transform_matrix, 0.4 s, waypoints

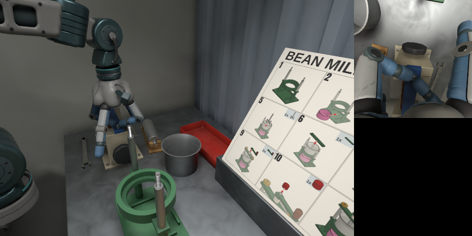R 483 -1 116, 0 0 -100, -74 67 0, 6, tips 0 -12 126, 111 0 149, 0 13 126, -109 0 150. Base. Camera 366 -527 431, 45 75 -48, 85 -52 -2
matrix: -0.667 -0.745 -0.004 0.483 -0.745 0.667 0.002 -0.001 0.001 0.004 -1.000 0.116; gripper: 0.006; thumb: 0.000 -0.012 0.126; index: 0.111 0.000 0.149; middle: 0.000 0.013 0.126; ring: -0.109 0.000 0.150
base: 0.000 0.000 0.000

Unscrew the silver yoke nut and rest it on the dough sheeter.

matrix: -0.389 -0.921 -0.004 0.483 -0.921 0.389 0.000 -0.002 0.001 0.004 -1.000 0.114; gripper: 0.015; thumb: 0.000 -0.017 0.126; index: 0.113 0.000 0.147; middle: 0.000 0.017 0.126; ring: -0.113 0.000 0.147
